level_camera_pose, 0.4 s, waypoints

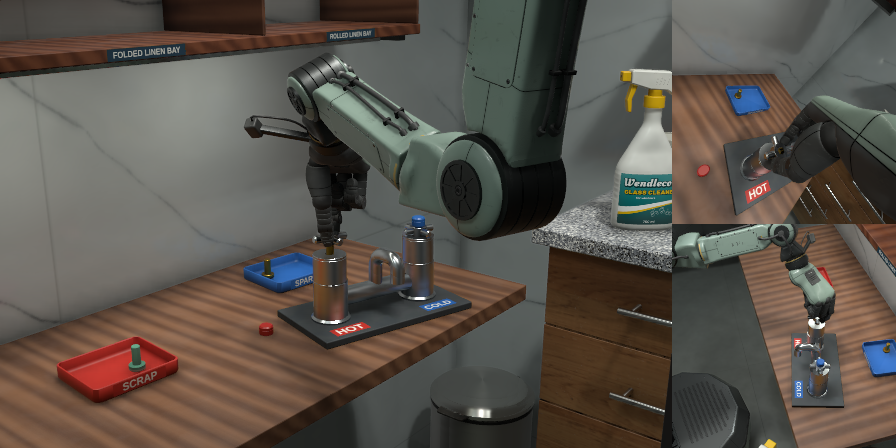R -11 361 1176, 0 100 0, 23 0 97, 13, tips 20 35 148, 20 79 150, 8 54 76, -14 52 68. Camera 517, 0 29 96, 100 1 0
R497590544500600500523500597013t500500500i500500500m500500500r500500500

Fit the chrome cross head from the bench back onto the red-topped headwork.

R497588544500600500521500598016t500498500i500502500m500499500
